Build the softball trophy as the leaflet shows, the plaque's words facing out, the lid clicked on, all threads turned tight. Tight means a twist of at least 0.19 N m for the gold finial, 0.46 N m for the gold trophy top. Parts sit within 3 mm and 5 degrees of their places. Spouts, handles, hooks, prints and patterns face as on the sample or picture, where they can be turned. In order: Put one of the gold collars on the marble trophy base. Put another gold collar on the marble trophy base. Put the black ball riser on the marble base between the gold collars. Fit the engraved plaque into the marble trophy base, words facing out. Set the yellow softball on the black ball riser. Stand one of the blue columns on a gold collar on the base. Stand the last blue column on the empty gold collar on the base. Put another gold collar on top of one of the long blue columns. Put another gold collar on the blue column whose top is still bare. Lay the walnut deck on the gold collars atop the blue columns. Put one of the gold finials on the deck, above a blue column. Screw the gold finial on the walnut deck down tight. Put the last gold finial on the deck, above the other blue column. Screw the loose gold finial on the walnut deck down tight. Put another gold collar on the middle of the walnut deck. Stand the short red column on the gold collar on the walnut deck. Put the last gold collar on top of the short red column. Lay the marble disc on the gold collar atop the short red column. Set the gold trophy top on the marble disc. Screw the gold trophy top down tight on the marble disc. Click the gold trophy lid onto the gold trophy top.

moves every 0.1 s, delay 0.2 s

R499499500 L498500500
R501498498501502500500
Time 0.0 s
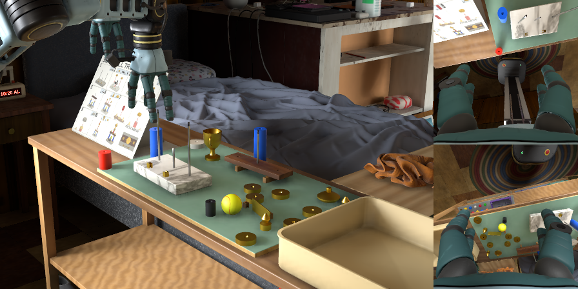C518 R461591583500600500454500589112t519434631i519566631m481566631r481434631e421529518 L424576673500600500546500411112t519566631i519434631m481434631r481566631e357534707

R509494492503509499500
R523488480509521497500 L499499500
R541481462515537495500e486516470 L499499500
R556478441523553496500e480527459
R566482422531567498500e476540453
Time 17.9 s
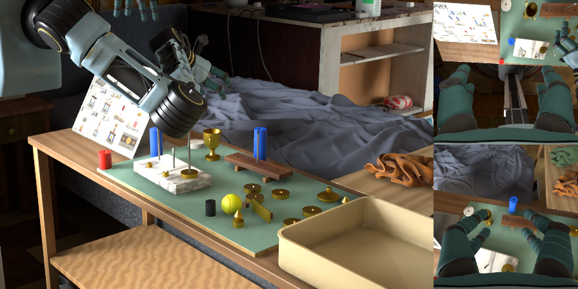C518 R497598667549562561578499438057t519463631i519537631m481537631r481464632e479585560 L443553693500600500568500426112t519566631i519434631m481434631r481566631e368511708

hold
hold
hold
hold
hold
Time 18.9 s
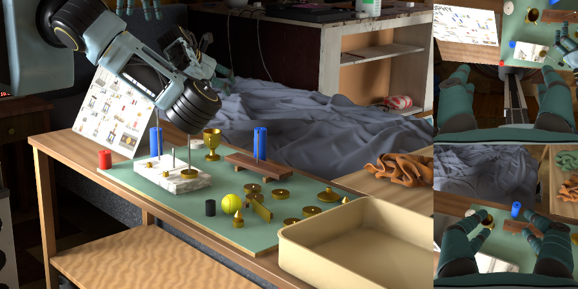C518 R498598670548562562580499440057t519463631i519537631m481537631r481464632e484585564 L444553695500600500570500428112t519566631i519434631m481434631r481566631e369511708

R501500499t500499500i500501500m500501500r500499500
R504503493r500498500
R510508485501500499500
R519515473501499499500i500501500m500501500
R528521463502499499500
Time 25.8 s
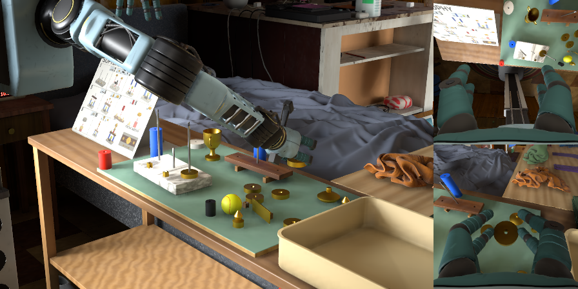C518 R543623608548550572583500444038t519473631i519527631m481529632r481471632e476556516 L444553695500600500570500428112t519566631i519434631m481434631r481566631e369511708

R439483546501502500500
R439484547m500494499r500506499e490542513
R439485547501501500500m500494498e491545520
R439484547500501500500e492548527
R439484547500501500500m500493498e490552534
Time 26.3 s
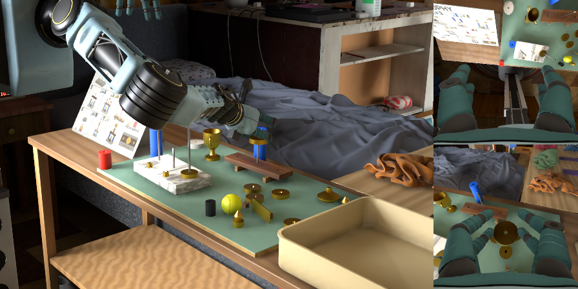C518 R521615624550550571582499442038t519473631i519527631m481529632r481471631e469569516 L444553695500600500570500428112t519566631i519434631m481434631r481566631e369511708

R438484547500501500500e487554542
R438484548501501500500r500507498e484554549
R438484548501501500500e481552555
R438484548501501500500e478548561
R438484547500501501500m500493499e475543565
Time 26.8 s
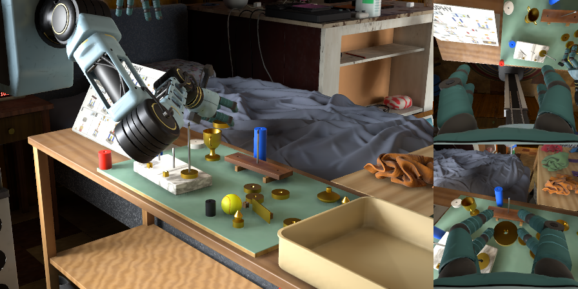C518 R499610642552550569580499440038t519473631i519527631m481528631r481471631e464588528 L444553695500600500570500428112t519566631i519434631m481434631r481566631e369511708

R438484547500501501500r500508499e472537567
R438484547500501500500m500492499e470530569
R439484546501501500500e469522568
R442486543501501500500e470515563
R450492537e474509551
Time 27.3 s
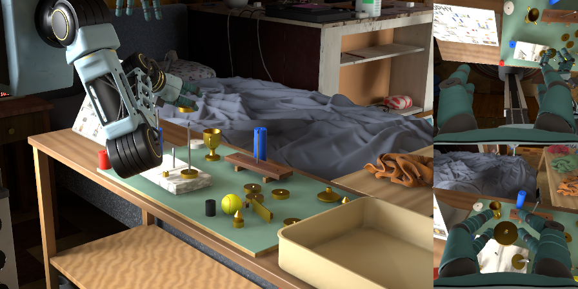C518 R476604660554550568579500438038t519473631i519527631m481528631r481472631e455605552 L444553695500600500570500428112t519566631i519434631m481434631r481566631e369511708

R460501529r500509498
R474511518500500500500
R486518509m500491498
R494515503r500509498
R498510500
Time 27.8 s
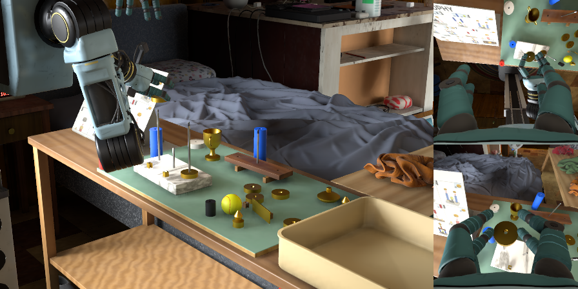C518 R458603674555550567578500437038t519473631i519527631m481528631r481472631e445609570 L443553695500600500570500428112t519566631i519434631m481434631r481566631e369511708

R499504499
Rr500510498
hold
Rm500490498
hold
